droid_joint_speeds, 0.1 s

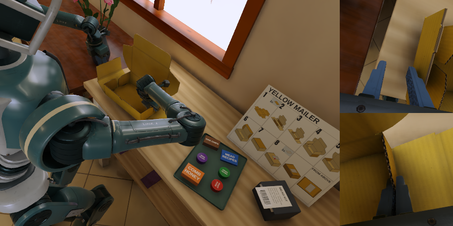R joints 83 32 -102 104 -125 71 -100, 508 -100 37, 42 0 -91, 1 -100 1, 2. L joints 83 59 -89 110 -100 76 -127, 467 244 92, 18 -10 -98, 1 -99 10, 33. Torso joints 359. Base. Camera -77 -538 773, 60 36 -71, 66 -73 18

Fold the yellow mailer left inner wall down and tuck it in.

[0.00, 0.00, 0.00, 0.01, 0.00, 0.00, 0.00, 1.00, 0.29, -0.54, -0.08, -0.33, 0.36, 0.33, 0.19, 0.63, -0.001, 0.000, 0.000, 0.00]
